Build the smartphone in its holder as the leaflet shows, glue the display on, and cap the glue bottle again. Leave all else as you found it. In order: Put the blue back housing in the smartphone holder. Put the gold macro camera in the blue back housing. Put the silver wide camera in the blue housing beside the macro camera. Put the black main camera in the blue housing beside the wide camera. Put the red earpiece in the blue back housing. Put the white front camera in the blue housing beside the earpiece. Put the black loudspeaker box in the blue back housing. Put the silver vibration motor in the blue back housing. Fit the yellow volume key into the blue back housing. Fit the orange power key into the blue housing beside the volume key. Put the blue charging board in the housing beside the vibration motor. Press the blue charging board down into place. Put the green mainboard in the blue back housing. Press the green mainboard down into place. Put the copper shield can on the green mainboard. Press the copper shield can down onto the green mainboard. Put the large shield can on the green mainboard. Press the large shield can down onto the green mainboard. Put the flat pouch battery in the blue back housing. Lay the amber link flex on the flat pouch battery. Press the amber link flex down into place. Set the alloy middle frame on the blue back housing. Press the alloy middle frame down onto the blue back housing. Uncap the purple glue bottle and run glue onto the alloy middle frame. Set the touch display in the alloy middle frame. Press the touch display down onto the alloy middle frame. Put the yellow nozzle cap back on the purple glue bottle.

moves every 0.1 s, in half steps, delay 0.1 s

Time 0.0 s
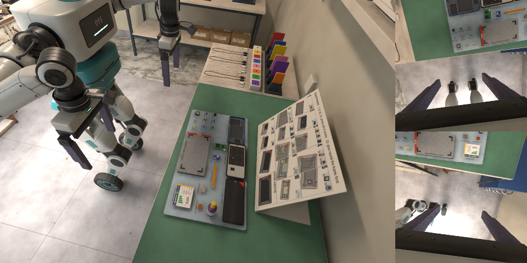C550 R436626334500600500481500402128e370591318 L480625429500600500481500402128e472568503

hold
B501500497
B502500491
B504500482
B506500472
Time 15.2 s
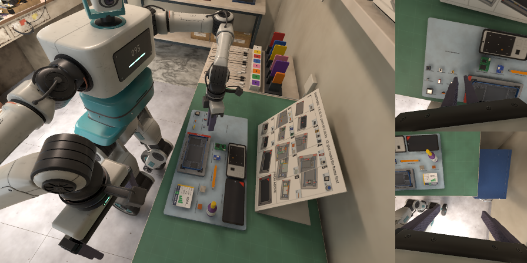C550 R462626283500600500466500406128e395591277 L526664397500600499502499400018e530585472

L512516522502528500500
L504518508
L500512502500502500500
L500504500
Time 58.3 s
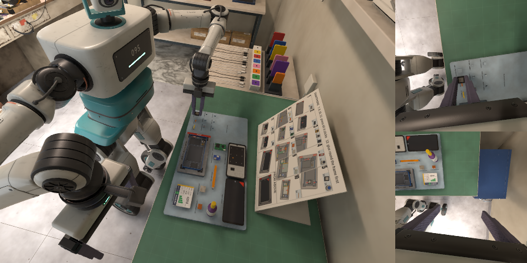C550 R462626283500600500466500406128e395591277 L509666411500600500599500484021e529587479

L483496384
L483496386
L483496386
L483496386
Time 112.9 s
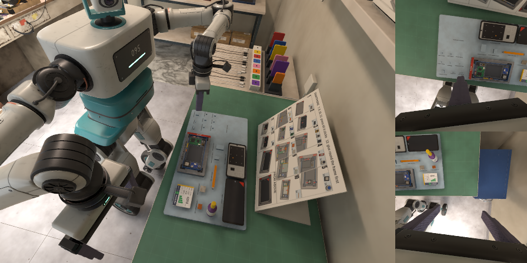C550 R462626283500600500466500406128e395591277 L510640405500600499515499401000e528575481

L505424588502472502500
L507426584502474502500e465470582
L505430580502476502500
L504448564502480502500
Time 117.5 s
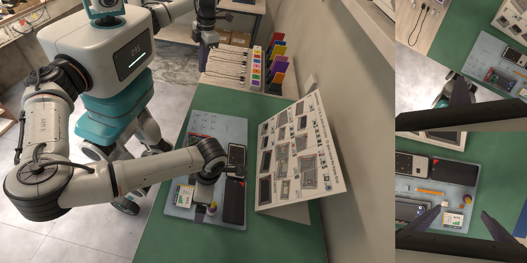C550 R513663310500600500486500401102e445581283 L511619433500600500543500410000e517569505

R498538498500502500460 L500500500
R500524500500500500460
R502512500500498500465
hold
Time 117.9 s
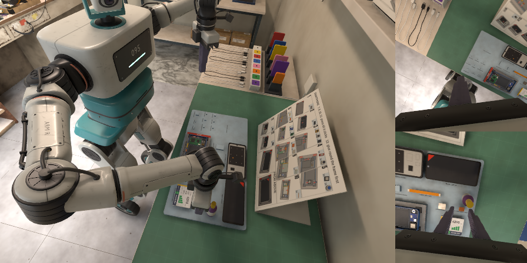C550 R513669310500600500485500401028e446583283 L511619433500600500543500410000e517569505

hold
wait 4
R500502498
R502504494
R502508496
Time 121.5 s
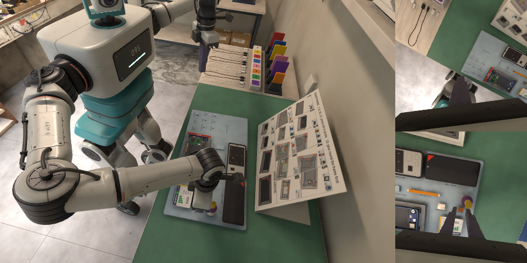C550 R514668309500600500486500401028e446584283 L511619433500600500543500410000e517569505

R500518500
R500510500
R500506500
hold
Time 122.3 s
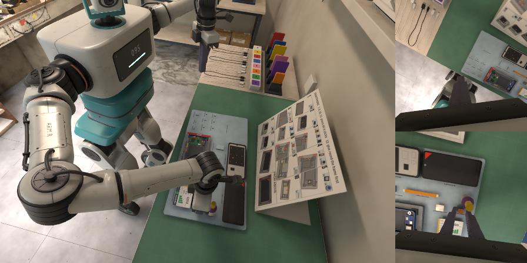C550 R513672309500600500486500401028e446585283 L511619433500600500543500410000e517569505

hold
hold
hold
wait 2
R500494500
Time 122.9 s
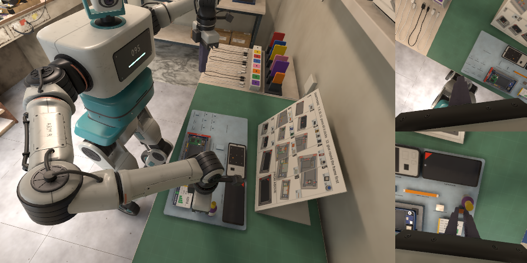C550 R513672309500600500486500401015e446585283 L511619433500600500543500410000e517569505

R500486500
R500480500e498484500
R500482500500500500513
hold
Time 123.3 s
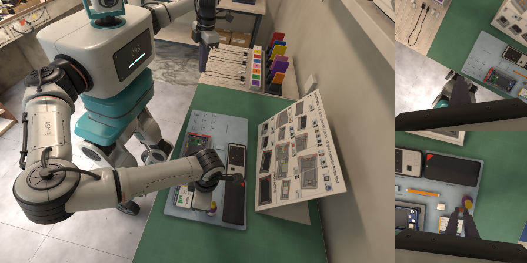C550 R513668309500600500486500401015e445582283 L511619433500600500543500410000e517569505

R500502500
hold
hold
hold
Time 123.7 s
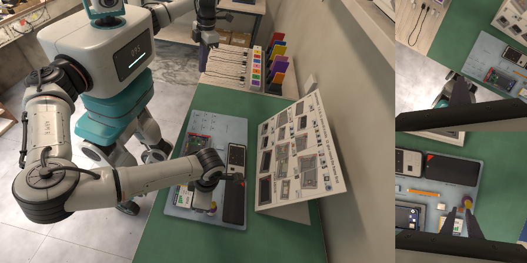C550 R513668309500600500486500401028e446583283 L511619433500600500543500410000e517569505

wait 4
R500508500
R500518500
R500518500
R500512500
hold
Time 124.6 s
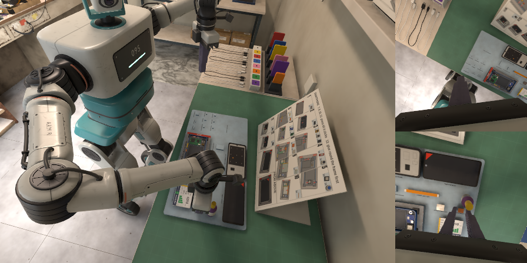C550 R513671309500600500486500401028e446584283 L511619433500600500543500410000e517569505

hold
R500500500500500498487
hold
hold
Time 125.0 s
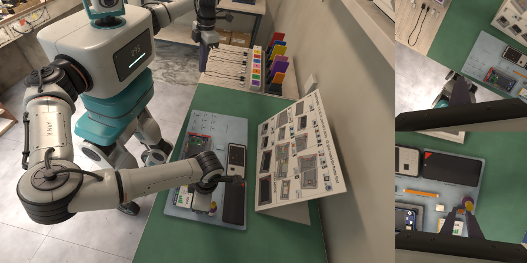C550 R513672309501600500486500401028e446584283 L511619433500600500543500410000e517569505

hold
hold
hold
R500492500
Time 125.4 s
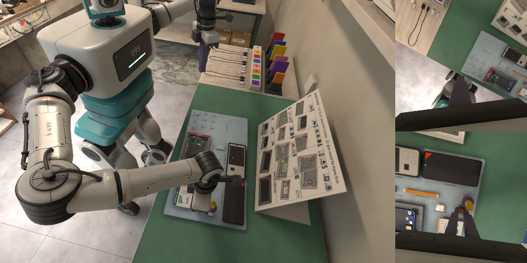C550 R513672309501600500486500401015e446584283 L511619433500600500543500410000e517569505

R500484500
R500480500
R500484500500500502513
hold
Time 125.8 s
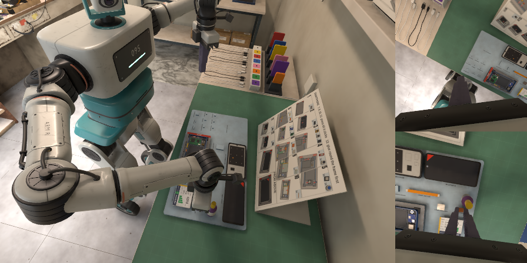C550 R513668309501600500486500401015e445583283 L511619433500600500543500410000e517569505

R500500500500500500500
hold
hold
R500502500
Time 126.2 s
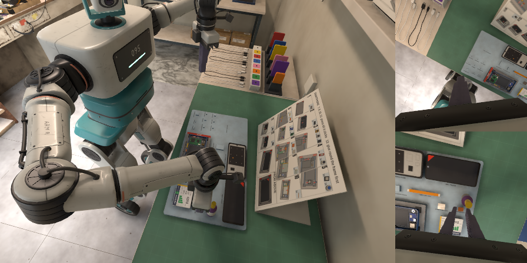C550 R513668309500600500486500401028e445583283 L511619433500600500543500410000e517569505

hold
hold
hold
hold
R500510500500496500500
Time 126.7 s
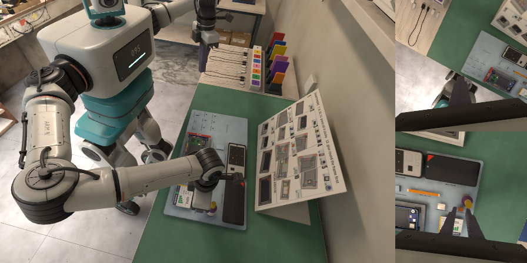C550 R513668309500600500486500401028e445583283 L511619433500600500543500410000e517569505

R500518500500490500500
R500518500
R500510500
R500504500
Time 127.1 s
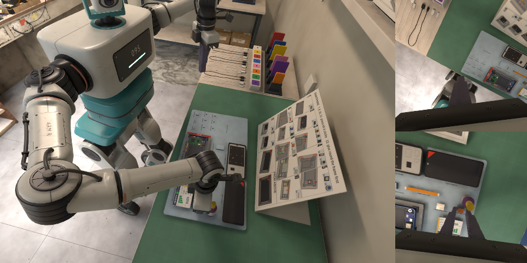C550 R513671309500600500490500400028e446584283 L511619433500600500543500410000e517569505

hold
R500500500500500500487
hold
hold
hold
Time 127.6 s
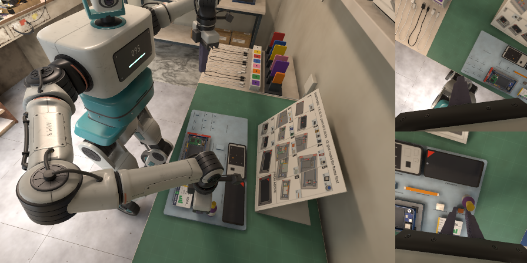C550 R513672309500600500490500400015e446584283 L511619433500600500543500410000e517569505

hold
hold
R500492500
R500486500
R500482500
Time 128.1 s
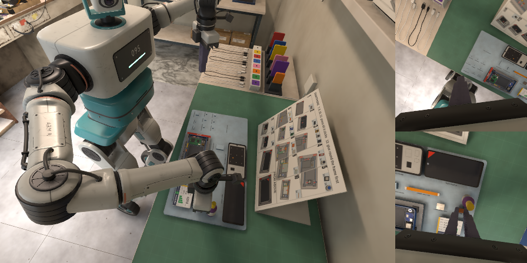C550 R513670309500600500490500400015e445584283 L511619433500600500543500410000e517569505

R500482500500500500513
hold
R500502500
hold
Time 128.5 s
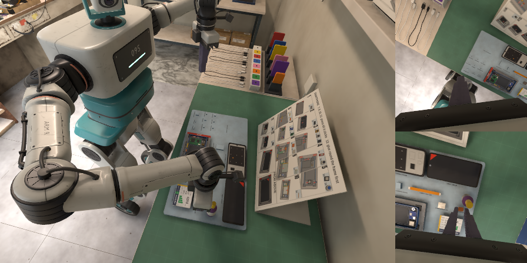C550 R513668309500600500490500400028e445583283 L511619433500600500543500410000e517569505

hold
hold
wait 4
R500510500
R502518500
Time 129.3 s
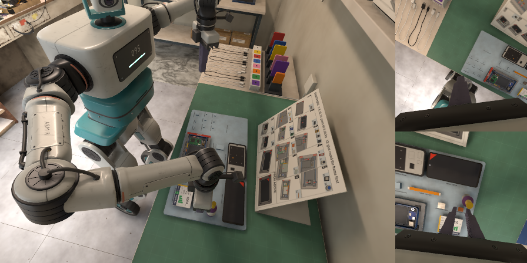C550 R514669309500600500490500400028e445583283 L511619433500600500543500410000e517569505

R500518500
R500510500
R500504500
hold
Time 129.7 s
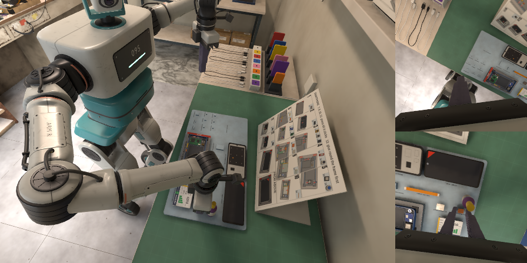C550 R514672309500600500490500400028e446585283 L511619433500600500543500410000e517569505

R500500500500500500487
hold
hold
hold
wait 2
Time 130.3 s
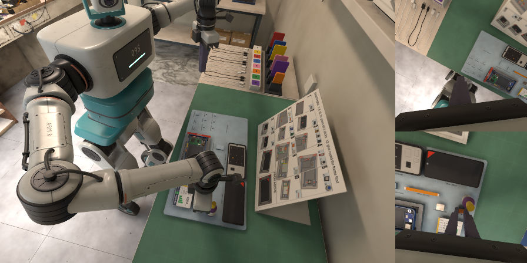C550 R514672309500600500490500400015e446585283 L511619433500600500543500410000e517569505

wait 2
R500494500
R500486500
R500480500
R500482500500500500513
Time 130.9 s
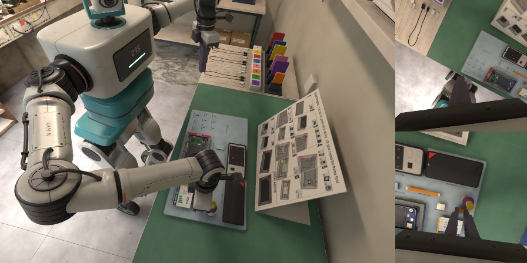C550 R514669309500600500490500400015e445584283 L511619433500600500543500410000e517569505

hold
R500500500
hold
R500502500
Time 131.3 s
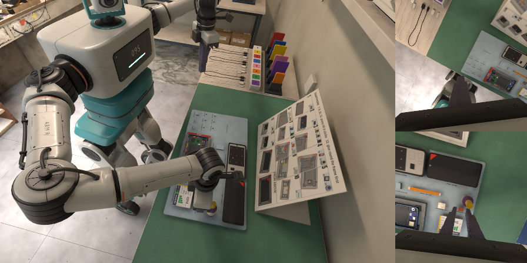C550 R514668309500600500490500400028e445583283 L511619433500600500543500410000e517569505

hold
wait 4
R500510500
R500518500
R500518500
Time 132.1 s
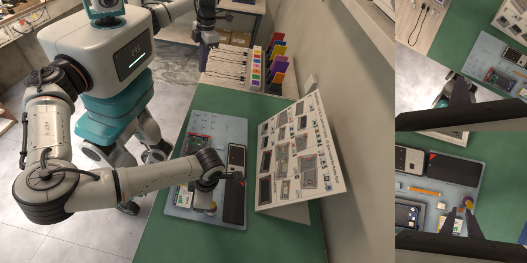C550 R514669309500600500490500400028e445584283 L511619433500600500543500410000e517569505

R500510500
R500506500
R500502500
hold
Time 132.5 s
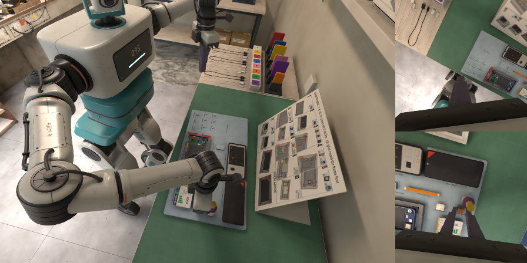C550 R514672309500600500490500400028e446585283 L511619433500600500543500410000e517569505

R500500500500500500487
hold
hold
hold
hold
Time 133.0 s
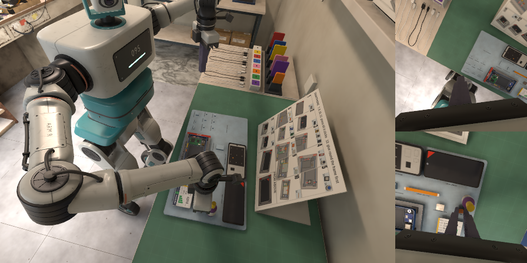C550 R514672309500600500490500400015e446585283 L511619433500600500543500410000e517569505

hold
hold
hold
hold
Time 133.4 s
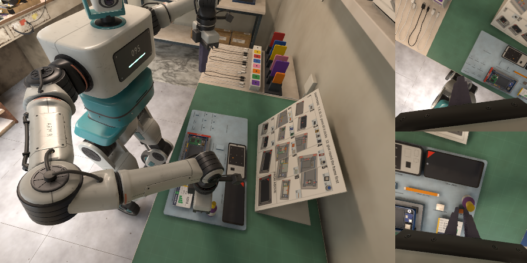C550 R514672309500600500490500400015e446585283 L511619433500600500543500410000e517569505

R500492500
R500484500
R500480500
R500482500500500500513
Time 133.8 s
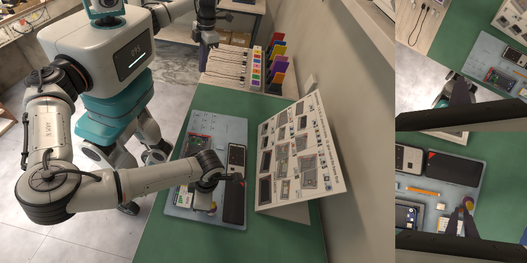C550 R514669309500600500490500400015e445584283 L511619433500600500543500410000e517569505

hold
R500500500
hold
hold
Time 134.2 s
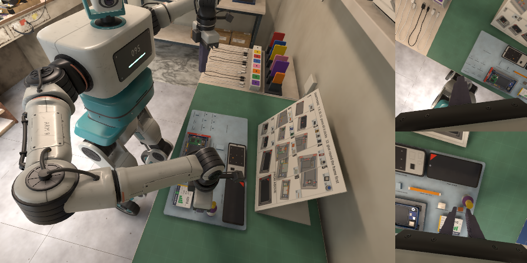C550 R514668309500600500490500400028e445583283 L511619433500600500543500410000e517569505

hold
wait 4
R500510500500490500500
R502520502500480500500e504500502
R502518502500486500500
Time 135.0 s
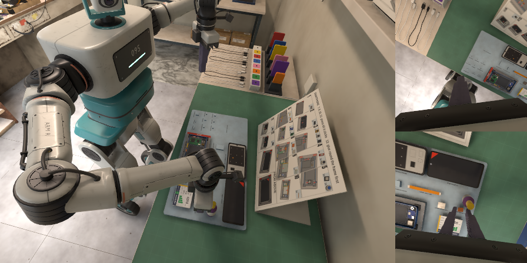C550 R514670310500600500497500400028e446584283 L511619433500600500543500410000e517569505

R500510500
hold
hold
R500500500500500500487
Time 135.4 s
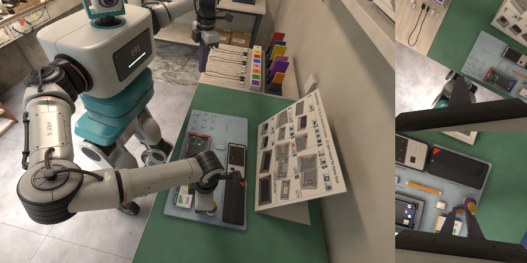C550 R514672310500600500499500400028e446584283 L511619433500600500543500410000e517569505

hold
hold
hold
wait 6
R500496500
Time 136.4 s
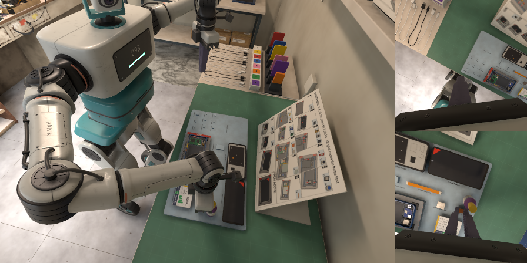C550 R514672310500600500499500400015e446584283 L511619433500600500543500410000e517569505

R500494500
R500494500500502500500
R500498502500504500513
hold
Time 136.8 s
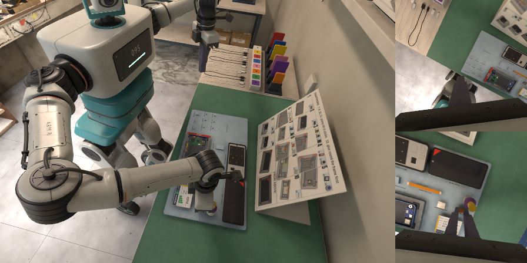C550 R514671310500600500498500400015e446584283 L511619433500600500543500410000e517569505

hold
R500500500
hold
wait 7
R500502500500496500500
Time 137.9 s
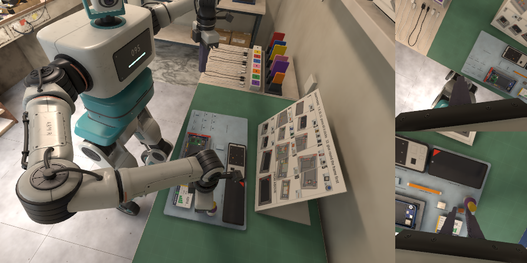C550 R514671310500600500498500400028e446584283 L511619433500600500543500410000e517569505

R502506502500492500500
R502508500
R500506500
R498504500
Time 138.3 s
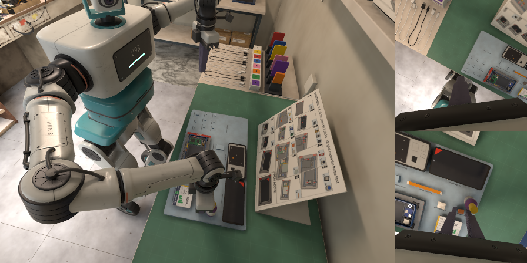C550 R514672310500600500501500400028e446584283 L511619433500600500543500410000e517569505

hold
hold
R500500500500500500487
hold
hold
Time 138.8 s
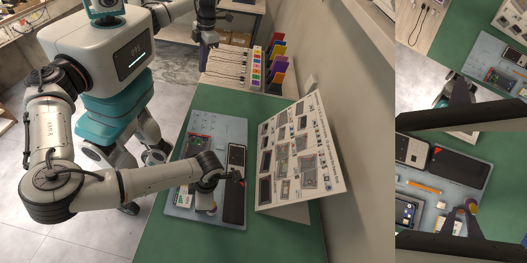C550 R514672310500600500501500400027e446584283 L511619433500600500543500410000e517569505

hold
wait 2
R500492500500500500497
R500484502
R500476514
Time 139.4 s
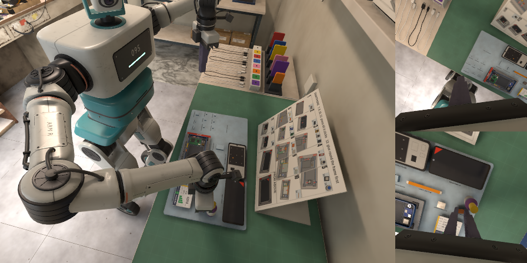C550 R514672310500600500501500400017e446584283 L511619433500600500543500410000e517569505

R500472532500502500500
R498480566500506500500
R497492596500508500500
R497496608500508500500
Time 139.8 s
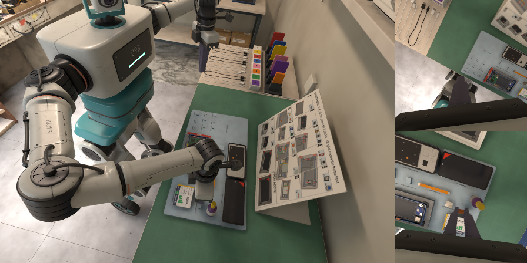C550 R513667321501600500498500400017e450582286 L511619433500600500543500410000e517569505

R497496610500508500500e552488534
R497496610500508502500
R497496610502508502500
R497496610502508500500
